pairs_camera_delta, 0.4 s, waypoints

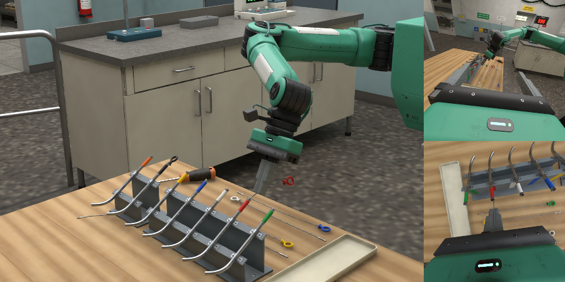R 105 102 1258, -31 95 3, -68 -24 69, 0. L 408 1 1034, -75 -14 65, 66 -24 71, 110. Camera 1492, -2 -94 -35

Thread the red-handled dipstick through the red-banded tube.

R: position x=-12 y=+6 z=-9 rotation rx=+5.1 ry=+2.6 rz=-4.7 grip=+18 | L: position x=+0 y=+0 z=+0 rotation rx=-0.1 ry=+0.0 rz=+0.0
